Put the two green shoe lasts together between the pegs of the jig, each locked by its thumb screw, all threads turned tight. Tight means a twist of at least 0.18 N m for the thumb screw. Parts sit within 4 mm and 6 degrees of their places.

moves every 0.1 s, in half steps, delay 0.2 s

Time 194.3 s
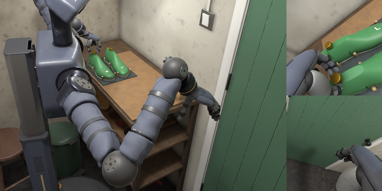C534 R555650447500600500596500527096t515488623i521606624m504606625r487607622l472604602e496650387 L438703660500600500421500439024t515473624i524434625m506434625r490460566l479461560e378593615

L500500500500502500500i499500500m500505500
L500500500500520500500t500499500i500501500m500501500
L498502499500542500500t501493499i499503499m500502499r500500499l500500499
L500502500500568500500t501487497i499507498m500504497r500500497l501500497e531498524
L500502500500590500500t501484496i499509497m500506497
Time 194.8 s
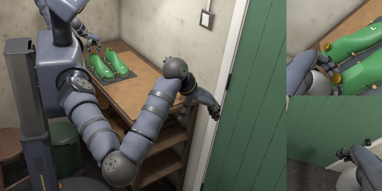C534 R555650447500600500596500527096t515488623i521606624m504606625r487607622l472604602e495650387 L438702660500600500414500448022t515474624i524436626m506439626r490460566l479461560e380593616

L500502500499600502500r500500497
L500500500497602501500i499510497m500506498r500500497l501500497
L500500500498602499500
L500500500500602500500r500500497
L500500500500600500500r500500497l500500498
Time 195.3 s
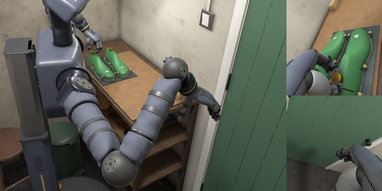C534 R555650447500600500596500527096t515488623i521606624m504606625r487607622l472604602e495650387 L438703660500600500406500534018t516471624i524437625m506440625r490460561l479461556e389595625

L500502500500600500500
L499502502499602502500
L499502502499598502500r500499498l500499499
L499502502500578500500
L498502504502554501500t500490497i499507498m500505498r500499499
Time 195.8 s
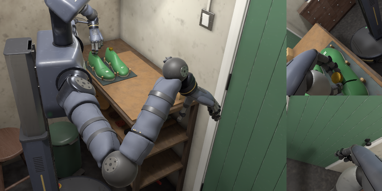C534 R555650447500600500596500527096t515488623i521606624m504606625r487607622l472604602e495650387 L438703660500600500475500597018t516471624i524437625m507439625r491460558l479461553e398606636

L498502504502528501500t500497499i499502499m500502499r500500501
L499500502500510500500t500501500i500499500m500499500r500501501l500501501
L501502503501498498500t500502500i500498500m500498500
L501502503501488498500t500503500i500497500m500497500
L499500502500480500500t500504500i500497500m500496500
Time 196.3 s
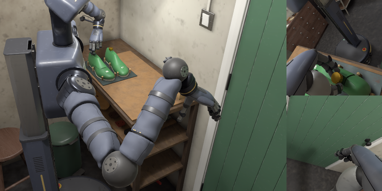C534 R555650447500600500596500527096t515488623i521606624m504606625r487607622l472604602e495650387 L438702660500600500510500599021t515472624i524435626m506438625r491460558l479461553e402610639

L500500500500470500500t500502500i500497500
L501500498500440500500m500498500
L501500498500410500500
L498498499500398500500
L498500499500396500500
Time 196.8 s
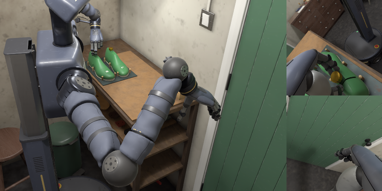C534 R555650447500600500596500527096t515488623i521606624m504606625r487607622l472604602e495650387 L438703661500600500472500596029t515475624i525431626m506433625r491460558l479461553e400607637

L500500500501396498500t501500500
L500500500501398498500m500501500e458464455
L500500500500398500500
L498500499500396500500
L498500499502396501500
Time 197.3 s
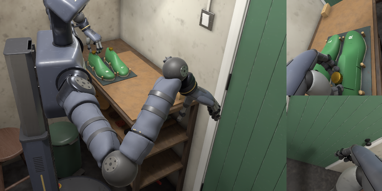C534 R555650447500600500596500527096t515488623i521606624m504606625r487607622l472604602e495650387 L438703660500600499404500529028t515475624i525431626m506434625r491460558l479461553e390597627

L500500500502398501500m500499500
L500498500502398501500m500497500r500500503l500500503
L500500500502398501500r500500504
L500500500500398500500i499500500r500501503l501501503e449546495
L499500502500398500500r499499504l501500502
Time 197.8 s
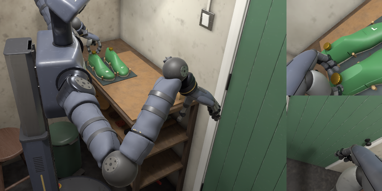C534 R555650447500600500596500527096t515488623i521606624m504606625r487607622l472604602e495650387 L438703660500600499418500443029t515475624i525431626m506433625r491460559l479461554e380593616

L501500503502396501500r499499504
L504500504501396503500l500500502
L504500504501398503500
L503500504501402503500r500500501l500500502
L503500504501418503500
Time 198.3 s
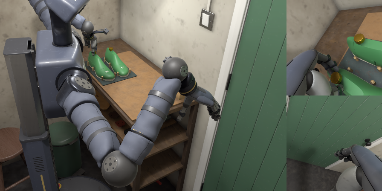C534 R555650447500600500596500527096t515488623i521606624m504606625r487607622l472604602e495650387 L438703660501600499514499401030t515475624i524431626m506431625r490460565l479461558e374607622

L503500504502442501500
L501500503500470500500
hold
hold
hold
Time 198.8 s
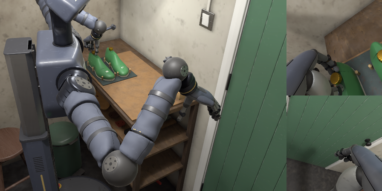C534 R555650447500600500596500527096t515488623i521606624m504606625r487607622l472604602e495650387 L438703660500600500564499423030t515475624i524431626m506431625r490460566l479461559e383617634

L502500501
hold
hold
L502500501
hold
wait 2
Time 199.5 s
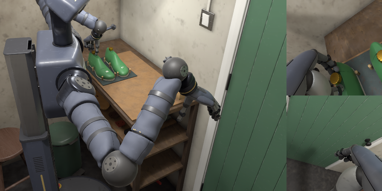C534 R555650447500600500596500527096t515488623i521606624m504606625r487607622l472604602e495650387 L438703660500600500564499423030t515475624i524431626m506431625r490460566l479461559e383618634

L497500501500502500500t500496501i500506500m500504501
L496498500500504500500
Li500506500m500505500
L498500499t499499500i500506500m500506500
Li500506500m500506500
Lt500494498i500503499m500502499
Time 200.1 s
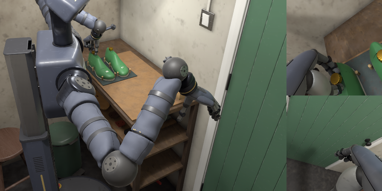C534 R555650447500600500596500527096t515488623i521606624m504606625r487607622l472604602e495650387 L438702660501600500563499422023t516473625i524436626m506435626r490460566l479461559e383617634

Lt501483495i499505497m500504497r500500498l500499498
L500500500500504500500t502474492i498509496m499508495r500500497l501500497
L500500500502520501500t502473491i498511496m499511495
L500500500502540501500t502475491i498512496r500500497l501499497
L497500501500568500500r500500497l501499497
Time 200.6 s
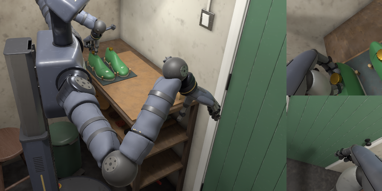C534 R555650447500600500596500527096t515488623i521606624m504606625r487607622l472604602e495650387 L438703660500600500562499421019t516471624i524438625m506437625r490460565l479461558e383617633

L497500501500590500500
L498500499500598500500t501476492r500500497l500500498
L498500499500600500500
L497500501500602500500r500499497l500500498
L497500501500598500500
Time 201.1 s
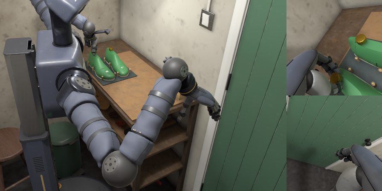C534 R555650447500600500596500527096t515488623i521606624m504606625r487607622l472604602e495650387 L438703660500600500499500400018t516470624i524438625m506437625r490460561l479460554e375606622

L497500501501578498500
L497500501501554498500r500499498l500499499
L497500501500528500500
hold
hold
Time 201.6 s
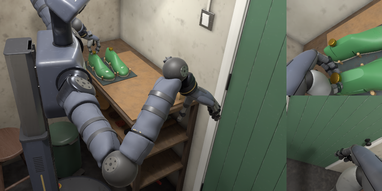C534 R555650447500600500596500527096t515488623i521606624m504606625r487607622l472604602e495650387 L438703660500600500431500427018t516470624i524438625m506437625r490459558l479460552e376595614

L499500502500512500500r499498499l500499499
L499500502500526500500
L499500502500530500500
L497500501500528500500
L498500499500516500500
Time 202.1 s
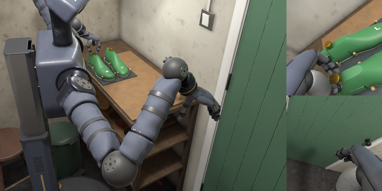C534 R555650447500600500596500527096t515488623i521606624m504606625r487607622l472604602e495650387 L438703660500600500420500440018t516470624i524438625m506437625r490457556l478458551e378593615

L497500501500506500500
hold
hold
L500500500500512500500
L500500500500524500500t499477491i497513495
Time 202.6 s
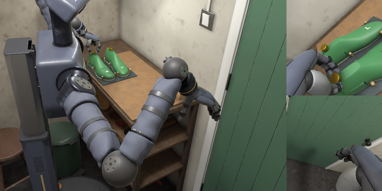C534 R555650447500600500596500527096t515488623i521606624m504606625r487607622l472604602e495650387 L437703660500600500413500451017t517470624i524438625m506437625r490457556l478458550e381592616

L499500502500530500500
L499500502498528499500
L497500501500518500500
L497500501500506500500
hold
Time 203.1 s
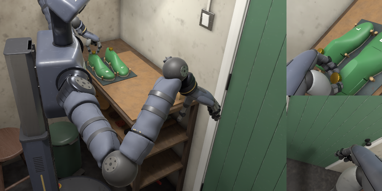C534 R555650447500600500596500527096t515488623i521606624m504606625r487607622l472604602e495650387 L437703660500600500405500469018t517470624i523437625m506437625r490457556l478458550e384592618

Lt497478492
L500500500500502500500
L500500500500508500500
L497500501500514500500
L497500501500516500500t496478492
L498500499500516500500
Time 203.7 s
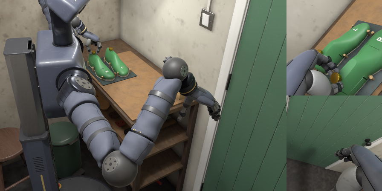C534 R555650447500600500596500527096t515488623i521606624m504606625r487607622l472604602e495650387 L437703660500600500404500473018t518470624i523437625m506437625r490457556l478458550e384592619

L498500499500510500500
hold
Lt495478492i499515495
hold
L497500501499502502500
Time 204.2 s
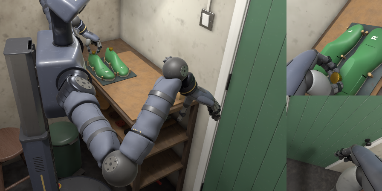C534 R555650447500600500596500527096t515488623i521606624m504606625r487607622l472604602e495650387 L437703660500600500401500484018t518470624i523437625m506437625r490457556l478458550e385592620

L497500501500510500500
L498500499500516500500
L498500499500516500500t494478492
L499500502500516500500
hold
